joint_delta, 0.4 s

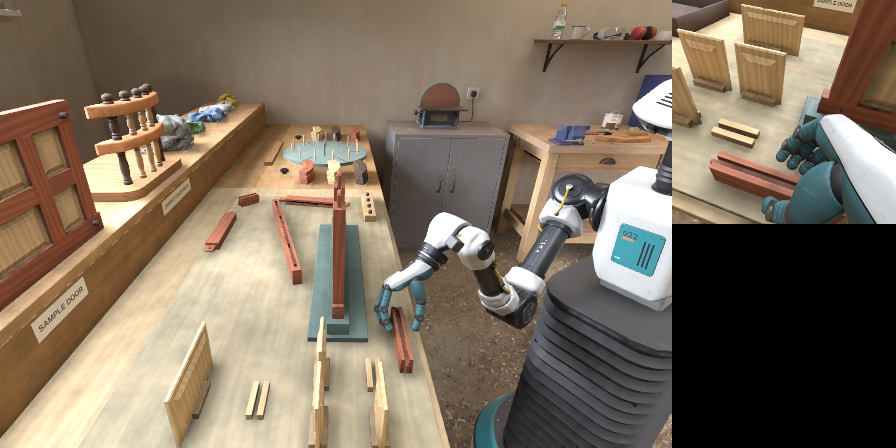R joints 50 -5 105 -5 -99 42, 635 -182 60, 27 42 -86, 84 -54 0, 39, tips 15 20 125, 21 74 125, 4 74 126, -13 74 122, -28 76 109. Torso joints 211. Base. Camera 1084 265 598, -48 -76 -44, -85 53 1

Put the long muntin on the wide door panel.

R485481480479533495494t500503500i500497500m500497500r500497500l500497500 B500500500
